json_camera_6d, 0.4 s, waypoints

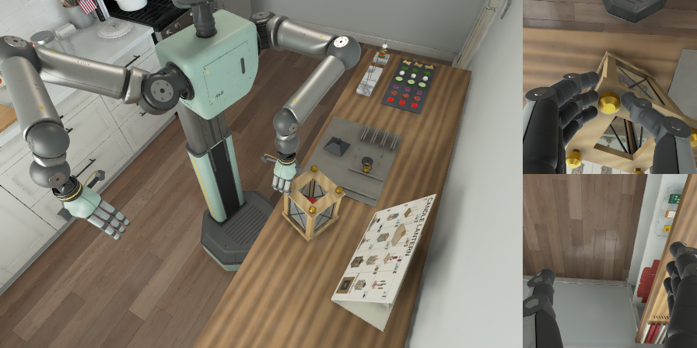R -459 135 893, 6 61 79, 94 23 -25, 126, tips 0 -75 145, 23 74 147, 0 74 147, -23 74 147. L 94 39 1178, 6 61 79, 50 -71 50, 26, tips 0 23 145, 23 -21 146, 0 -21 147, -23 -21 146. Base. Camera 1188, -6 -60 -80
{"right": {"position": [-0.459, 0.135, 0.893], "rotation": [0.334, -0.761, 0.556, 0.941, 0.230, -0.250], "gripper": 0.126, "thumb": [0.000, -0.075, 0.145], "index": [0.023, 0.074, 0.147], "middle": [0.000, 0.074, 0.147], "ring": [-0.023, 0.074, 0.147]}, "left": {"position": [0.094, 0.039, 1.178], "rotation": [-0.866, -0.364, 0.343, 0.497, -0.707, 0.503], "gripper": 0.026, "thumb": [0.000, 0.023, 0.145], "index": [0.023, -0.021, 0.146], "middle": [0.000, -0.021, 0.147], "ring": [-0.023, -0.021, 0.146]}, "base": [0.000, 0.000, 0.000]}

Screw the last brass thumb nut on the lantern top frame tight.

{"right": {"position": [-0.459, 0.135, 0.893], "rotation": [0.334, -0.761, 0.556, 0.941, 0.230, -0.250], "gripper": 0.126, "thumb": [0.000, -0.075, 0.145], "index": [0.023, 0.074, 0.147], "middle": [0.000, 0.074, 0.147], "ring": [-0.023, 0.074, 0.147]}, "left": {"position": [0.093, 0.045, 1.174], "rotation": [-0.935, 0.314, -0.166, -0.349, -0.730, 0.588], "gripper": 0.014, "thumb": [0.000, 0.018, 0.145], "index": [0.023, -0.014, 0.146], "middle": [0.000, -0.013, 0.147], "ring": [-0.023, -0.015, 0.146]}, "base": [0.000, 0.000, 0.000]}
